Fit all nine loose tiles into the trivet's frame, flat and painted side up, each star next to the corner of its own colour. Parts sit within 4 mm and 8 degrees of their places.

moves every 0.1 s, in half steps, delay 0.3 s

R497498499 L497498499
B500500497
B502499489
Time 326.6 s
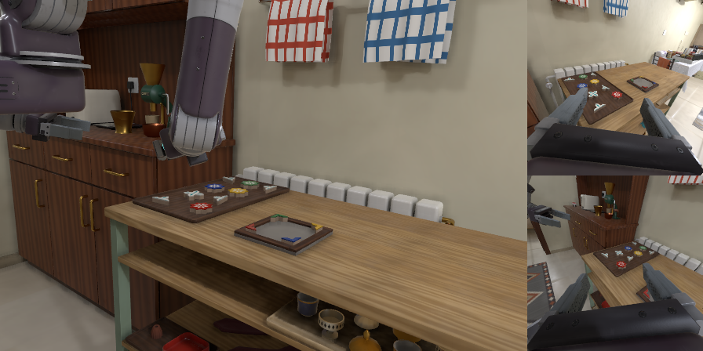C513 R465529447480526595592473527094e480446389 L385533520596518521520509402094e326466546

L500500500 B503499478
B505498467
B507498456
B508497447
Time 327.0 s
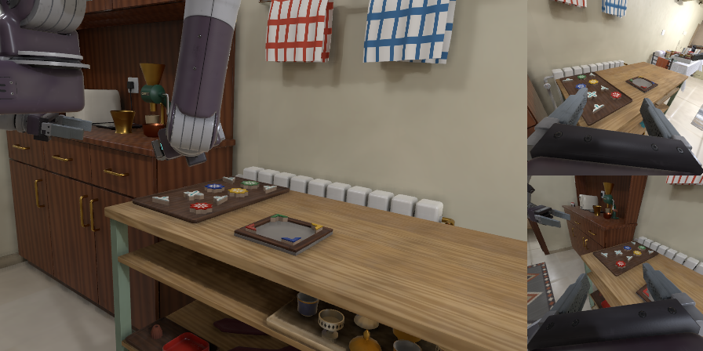C513 R465529445482526595593472525094e480446388 L387533519597518519518509402094e327466547

B509497438
B510496431
B511496425
R500500500 B511495421
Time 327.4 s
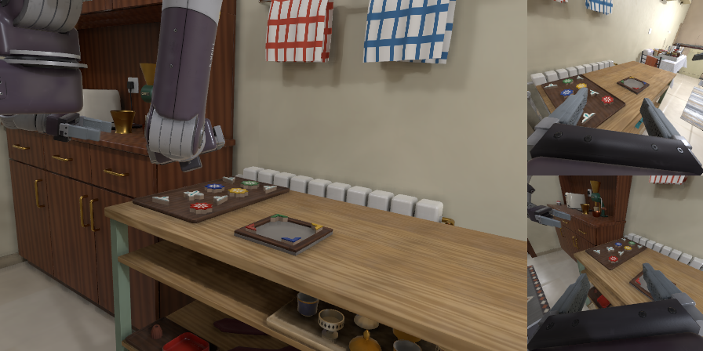C513 R468529433495526596595473512094e475446376 L401533517598518506504509401094e343466552

B512495419
B512495417
B512495417
B512495421
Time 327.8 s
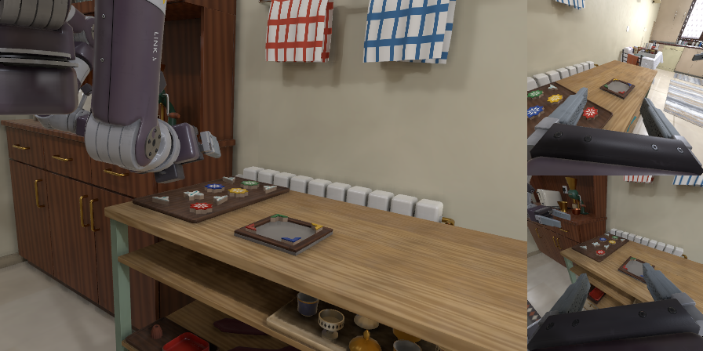C513 R469529413516526595596473491094e464446356 L422533510597518484483509402094e372466556

B511496425
B510496430
B509496437
B508497445
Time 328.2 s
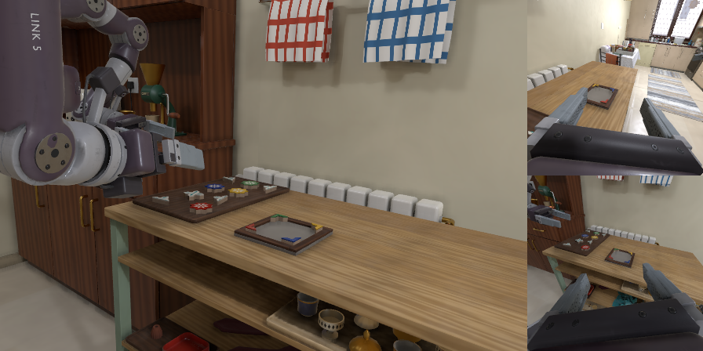C513 R466529391538526589591473469094e448446337 L443533497591518462460509409094e405466553

B507498455
B505498465
B504499476
B502499487
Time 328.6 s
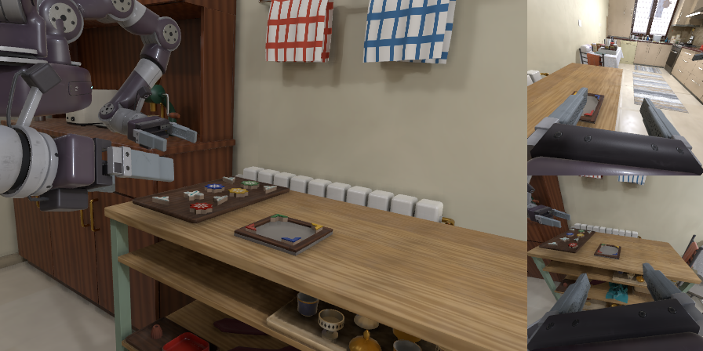C513 R460529376553526581584473454094e432446326 L456533484583518447445509417094e430466546

hold
hold
hold
R498504501 L498504501
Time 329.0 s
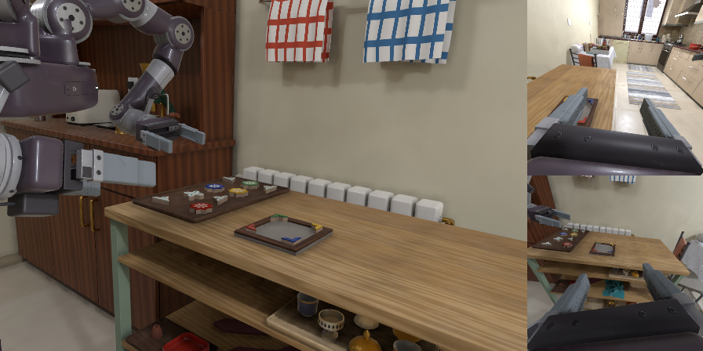C513 R457529371558526578581473449094e425446322 L460533480579518442440509421094e440466542

R498516501e500518500 L498516501e500516500
R498532501e500532500 L498532501e500532500
R498544501e500546500 L498546501e500546500
R499550503e501552497 L498552501e500552500
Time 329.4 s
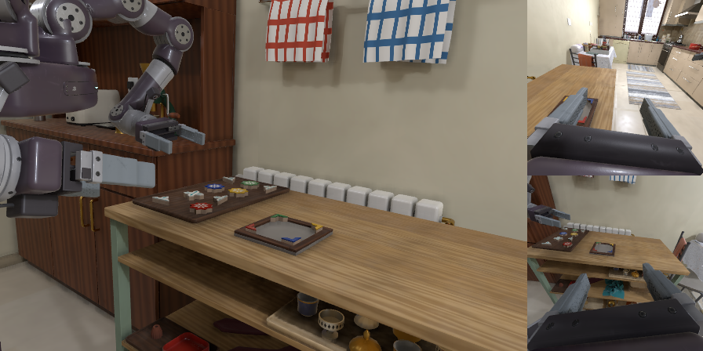C513 R457530371558526578581473449094e425446322 L459534480579518442440509421094e440466541

R499546503e502548499 L498548501e502548499
R500542500e500542500 L498542501e502542499
R500542500e500544500 L498542501e502544499
R498540501e500542500 L498540501e502542499
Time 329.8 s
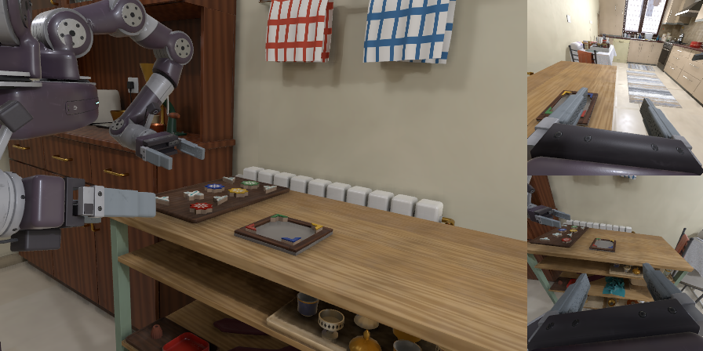C513 R457540372557526578581473449094e425455322 L459544480579518442440509421094e440476541

R498538501e498540501 L500538500e502540499
R498532501e499534503 L499532503e500532500
R498520501e499520503 L498520501e500520500
L498506501
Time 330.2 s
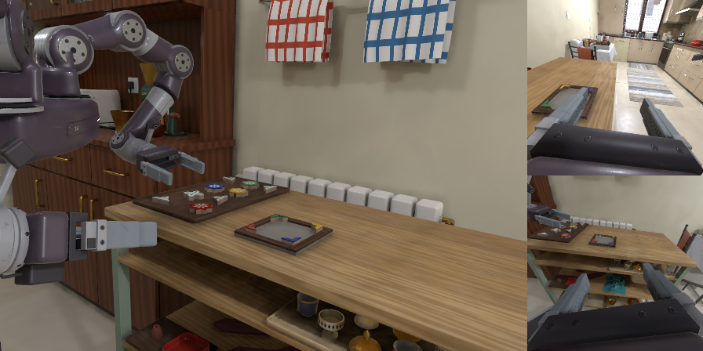C513 R457549372557526578581473449094e425464322 L459553480580518442440509421094e440485542

hold
hold
hold
L501502518500498500496
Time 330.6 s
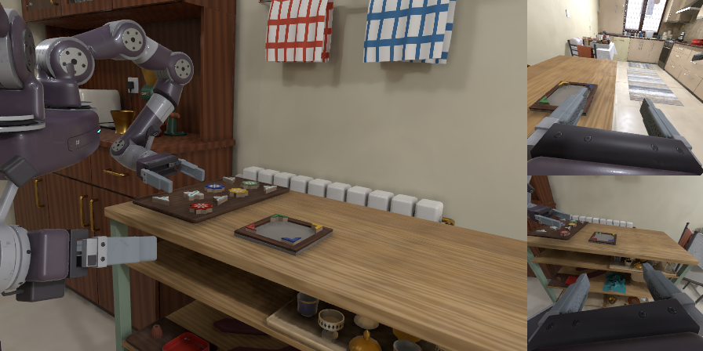C513 R457552372558526578581473449094e425469322 L459556480579518442440509421094e440489541

L505502535501492502500
L508504547503484505500
R498498501 L509506553503476510500
L510508555507470515500
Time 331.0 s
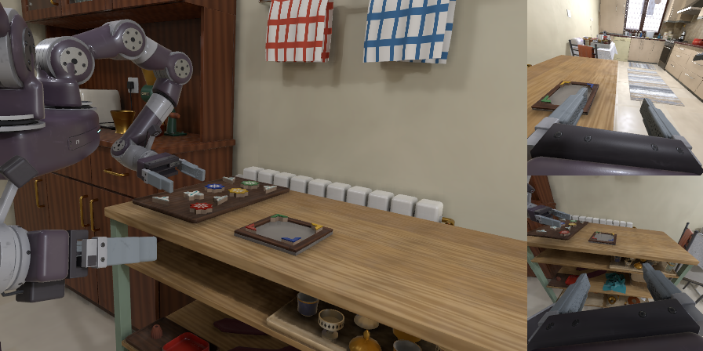C513 R457552371557526578581473449094e425469322 L460557482580518443441509420090e439489542

L509508553509468518500
L507508550509468523500
L508508547507470524500
L506508545507470526500
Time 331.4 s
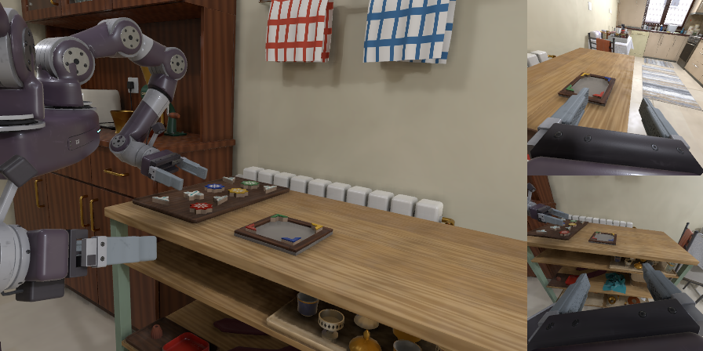C513 R457552372558526578581473449094e425469322 L462558492587527459455508411090e435486546

L505508544507472526500
L502508541505472527500
L502508541503474528500
L502508538503474531500e523434446
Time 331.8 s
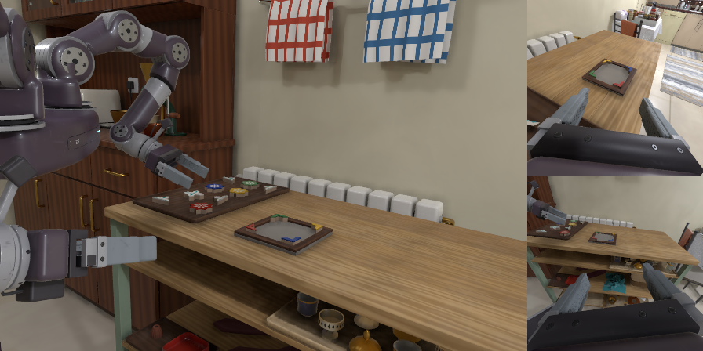C513 R457552372558526578581473449094e425469322 L463560502587544479474507404090e437478543

L502508538503474531500e518428437
L500506538501474532500e507430439
L500506538501474532500e503432447
L499506536498476532500e501438452
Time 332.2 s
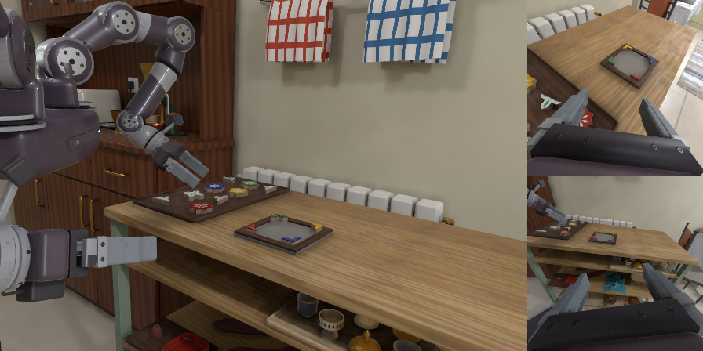C513 R457552372558526578581473449094e425469322 L464562511579561495490505401090e442467536

Re498500501 L499506536496476533500e502444461
L497506537496474533500
L497506537495474531500
L498504527495480522500
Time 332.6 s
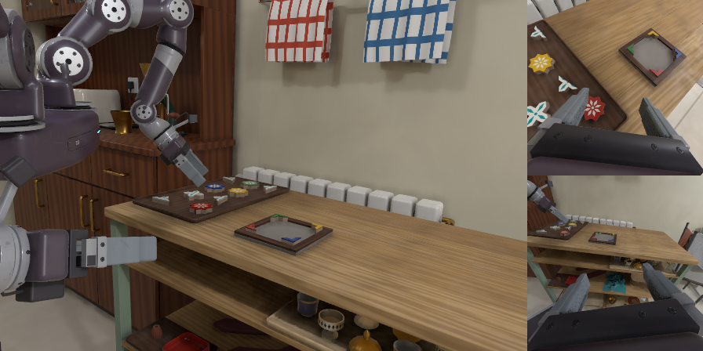C513 R457552371558526578581473449094e425469322 L464564518563577507507504400090e442454525

L498502520496486516500
L498502515497490511500
L500500516497490511500
L499500517497490511500
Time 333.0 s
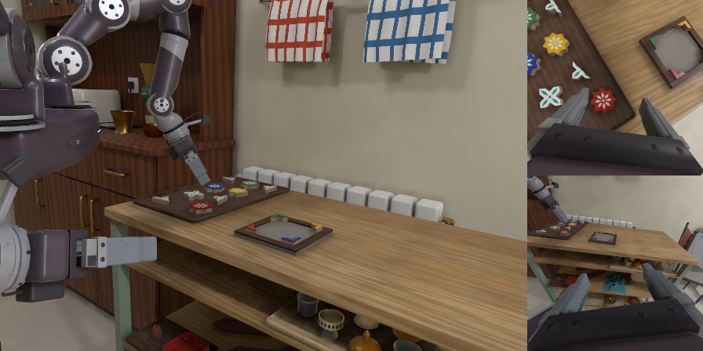C513 R457552371558526578581473449094e424469322 L463565524547587513522503402090e442446521

L496504524498486515500
L496506535495478522500
L500504538493474523500
L500502535493474519500
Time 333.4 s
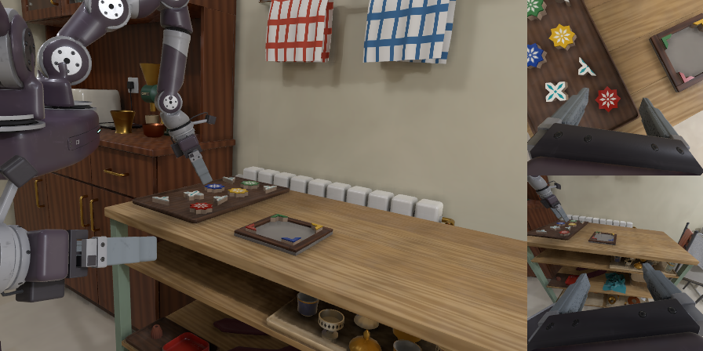C513 R457552371558526578581473449094e424469322 L463565528538591515529503404090e441443520

L499504533491474515500
L501504539488470512500
L502504550489466509500
L506502555494464501500
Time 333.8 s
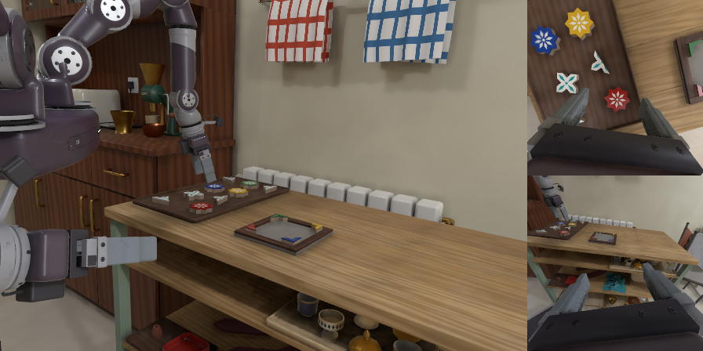C513 R457552371558526578581473449094e424469322 L463567535522596515545503411090e441442520

L506504555499464498500
L507504557506464494500
L507504557509464492500
L506502555514466489500
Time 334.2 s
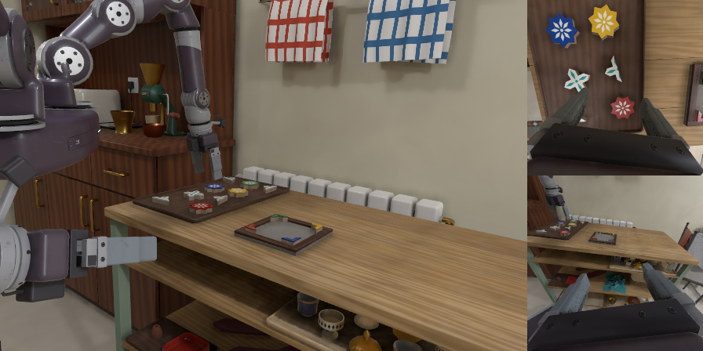C513 R457552372557526578581473449094e424469322 L465568545515598513565500424090e440443526

L506500552518468487500
L508498551521468485500
L507500550522468486500
L505500551523470488500
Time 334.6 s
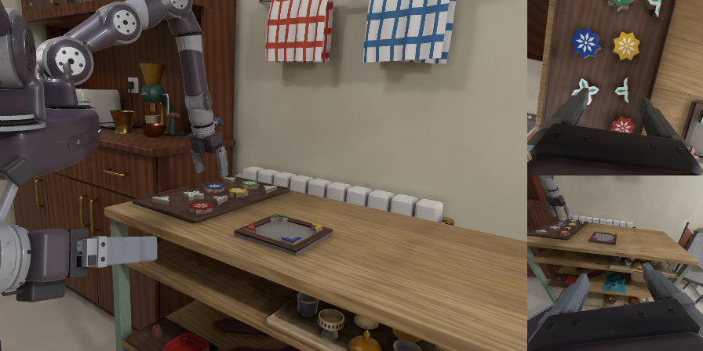C513 R457552372557526578581473449094e424469322 L466569556516596523582500443090e441446530

L505500551524470490500
L503502552524470493500
L503502552522468494500
L504504553518466496500
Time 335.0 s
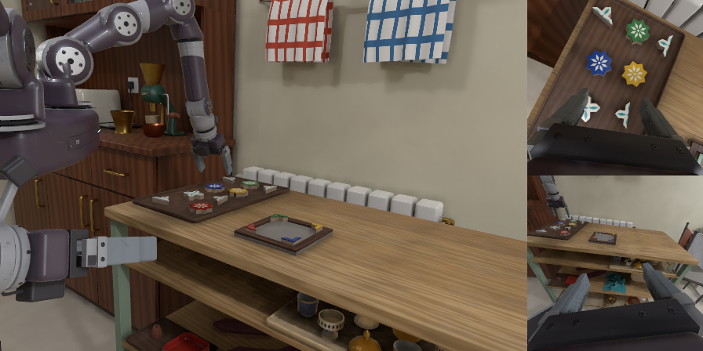C513 R457552372558526578581473449094e424469322 L468569567517589541593499463090e442450531

L503506555515464498500
L501508556509464499500
L503512555503468501500
L504520549498478501500
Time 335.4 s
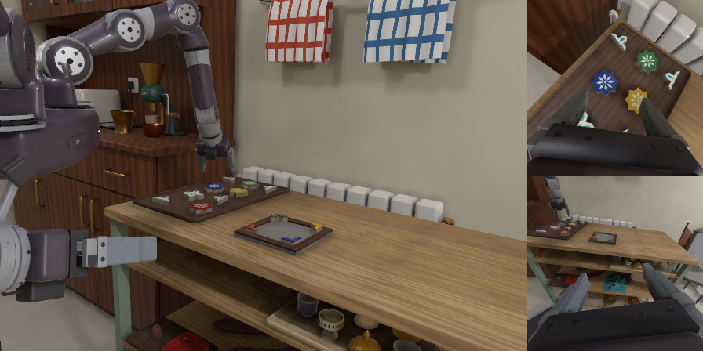C513 R457552372558526578581473449094e424469322 L469570578509582556599500486090e446455532

L503526540497488499500
L501520525
L499510510502498499500
hold
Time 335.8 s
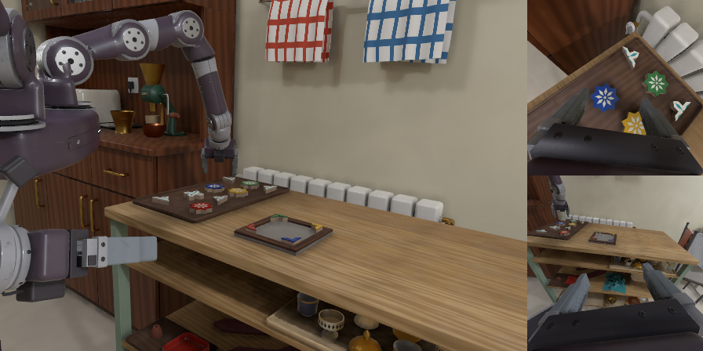C513 R457552372557526578581473449094e424469322 L470574588497582558600500506090e447463535

L500498500
hold
hold
hold
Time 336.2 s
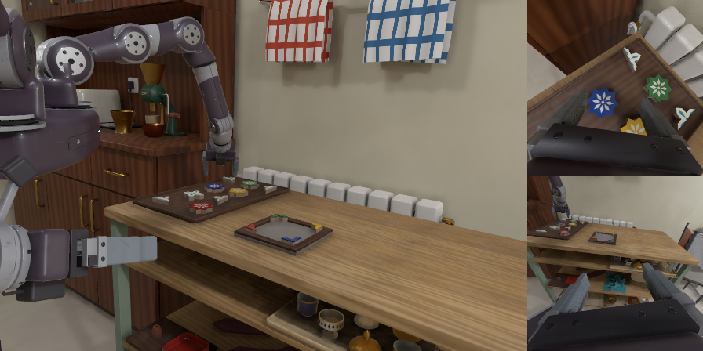C513 R457552372558526578581473449094e424469322 L470576591496582558600500507090e448467537

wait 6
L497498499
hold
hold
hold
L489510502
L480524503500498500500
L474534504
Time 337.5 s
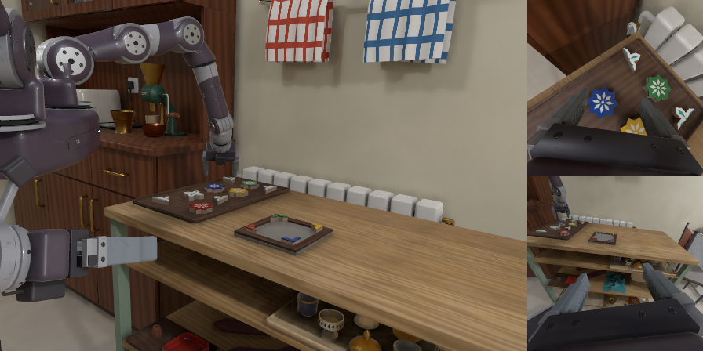C513 R457552372558526578581473449094e424469322 L470576590496581558600500507090e448467537

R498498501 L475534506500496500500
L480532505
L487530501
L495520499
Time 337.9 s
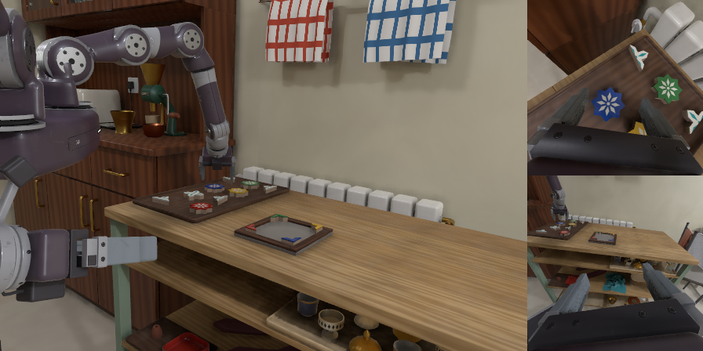C513 R457552372557526578581473449094e424469322 L466581591495581558600500508090e447470538

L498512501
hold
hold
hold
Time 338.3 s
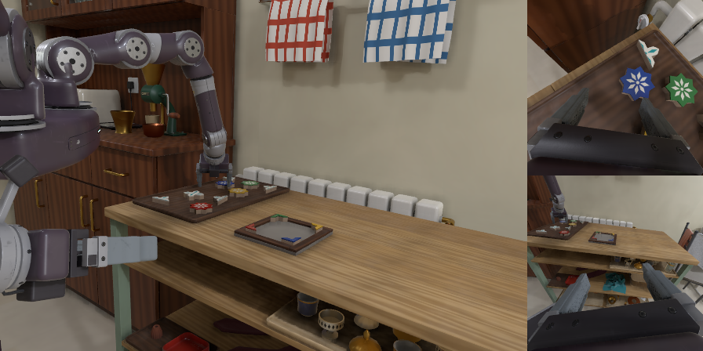C513 R457552372557526578581473449094e425469322 L464587591495581558600500509090e447475540

L499486498
L497476499
L497472499
L498474501
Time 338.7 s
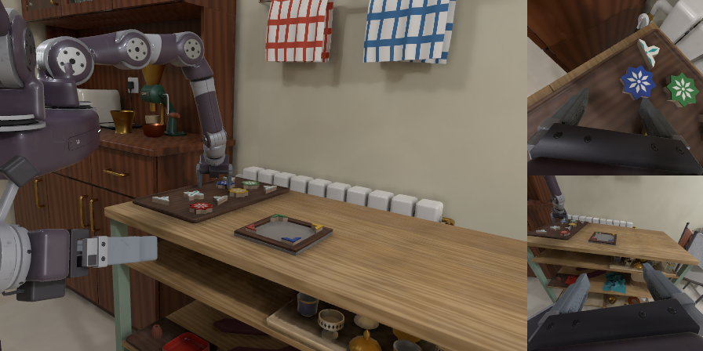C513 R457552372557526578581473449094e425469322 L464587592495581558600500509090e447476540

L498480501
L498488501
L498494501
hold
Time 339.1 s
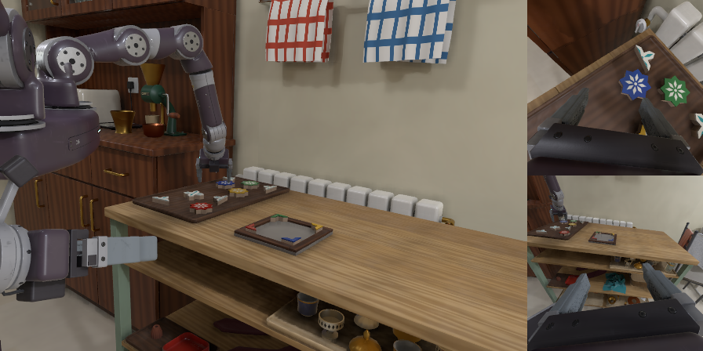C513 R457552372558526578581473449094e425469322 L464582591495581558600500509090e447471540

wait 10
L500498500
hold
hold
hold
L500498504500504500500
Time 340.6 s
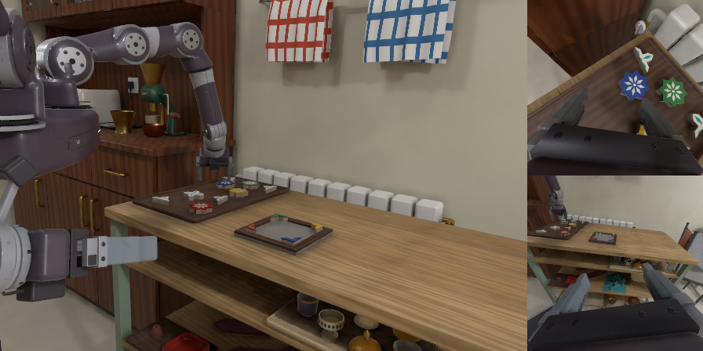C513 R457552372558526578581473449094e425469322 L464581592495581558600500509090e446470539

L503496510500512500500
L507496515500520500500
L509496515500528500500
L510498517500532500500
L512498516500534500500
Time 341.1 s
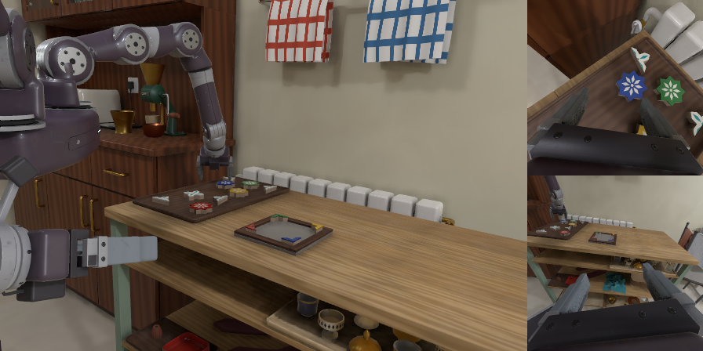C513 R457552372557526578581473449094e425469322 L465580593498581558600500504090e446470540

L513496518500536500500
L513496518500536500500
L510498517499536498500
L511498514499536498500
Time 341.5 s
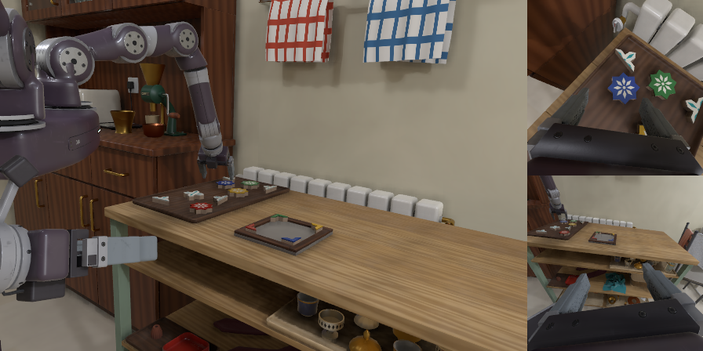C513 R457552372557526578581473449094e425469322 L468580596511582557598501480090e443469543

L512496516500536500500
L512496516500536500500
L511498514500534500500
L509498515501532497500
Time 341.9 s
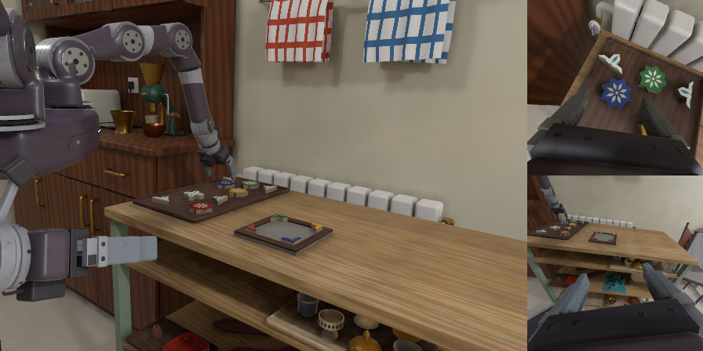C513 R457552372557526578581473449094e425469322 L471580599525582552590500456090e438469547

L509500515500528496500
Re501500495 L508502516496522493500e400630404
L506500513e411612419
L507498493492514486500
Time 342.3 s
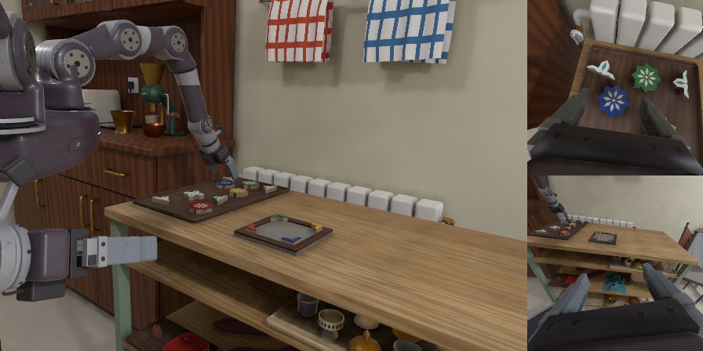C513 R457553372558526578581473449094e424469322 L474580603533582547578504437090e434471549

L510502475
hold
hold
hold
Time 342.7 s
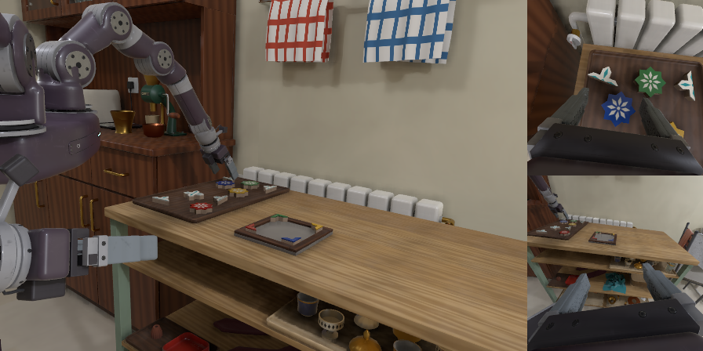C513 R457552372557526578581473449094e425469321 L474581606537582543574502432090e426483542

hold
hold
hold
hold
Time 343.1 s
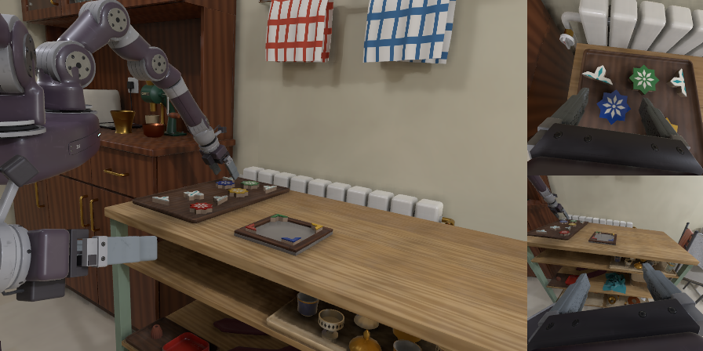C513 R457552372557526578581473449094e425469321 L475581605540582542572500431090e423487539

hold
L499510498
L501520497
L501526497
L502524499
L500518500
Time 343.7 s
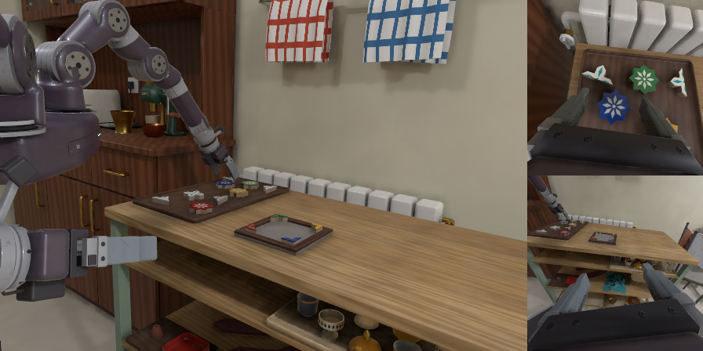C513 R457552372558526578581473449094e425469321 L475582605540582542572500431090e423487539

L498510501
L497504499
hold
hold
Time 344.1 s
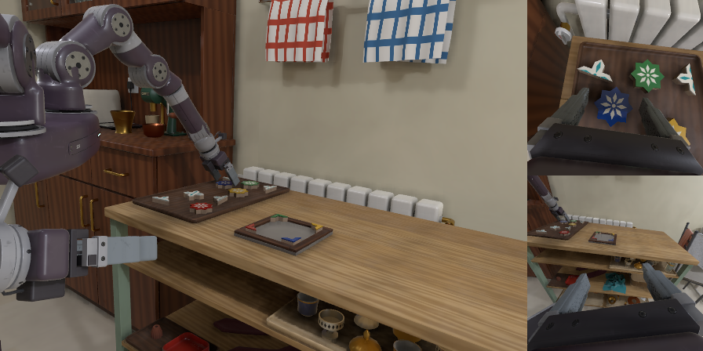C513 R457552372557526578581473449094e425469321 L475587604540582542572500431090e423492539

L500498500502500499469
hold
hold
hold
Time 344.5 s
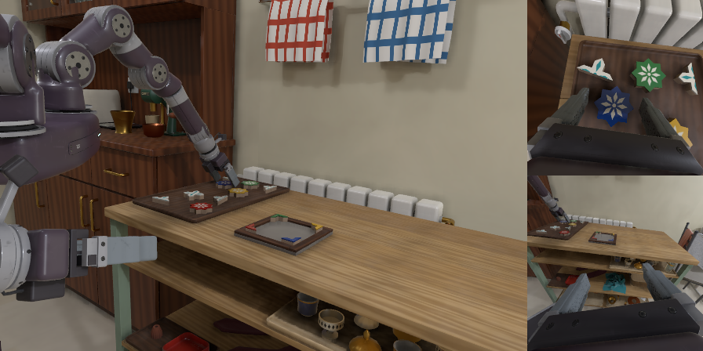C513 R457552372558526578581473449094e425469321 L475587604540582542572500431090e423493539

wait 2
L498488501
L499472498
L500450493
L505434481
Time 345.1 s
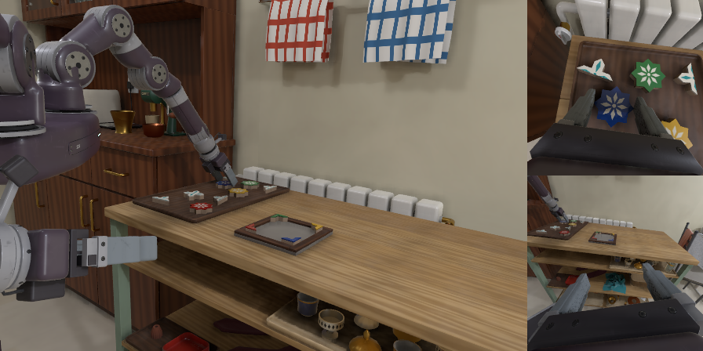C513 R457552372558526578581473449094e425469321 L475587604540581542572500431070e423493538

L516442450498498501500
L528464415
L535484397497498502500
L538494393
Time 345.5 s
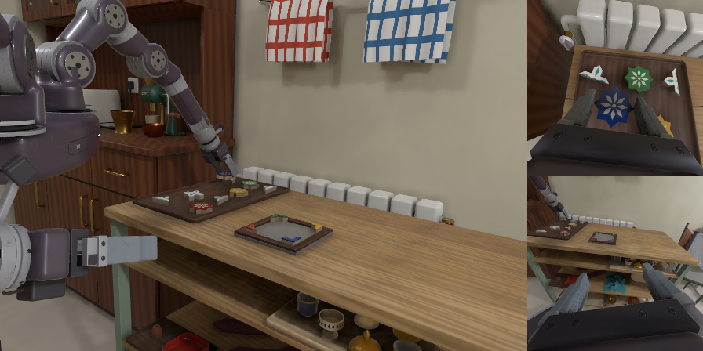C513 R457552372558526578581473449094e425469321 L476577602540581543573500431070e423484537

L538500393
L538500393498498501500
L538498393
L538500393499498498500
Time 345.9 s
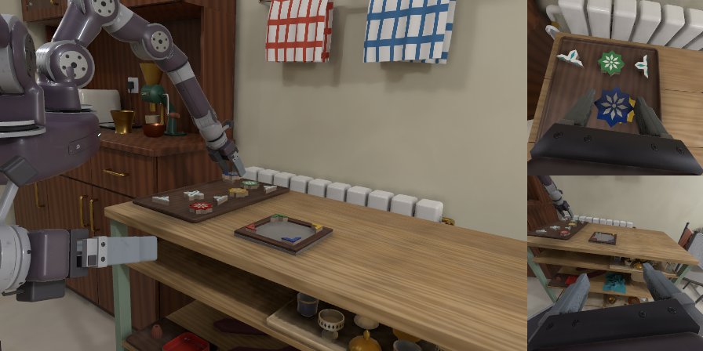C513 R457552372558526578581473449094e425469321 L483574581539582542574500432070e428473528

L539500392
L538500393
L538498393
Re500502500 L538500393500498500500e543490441
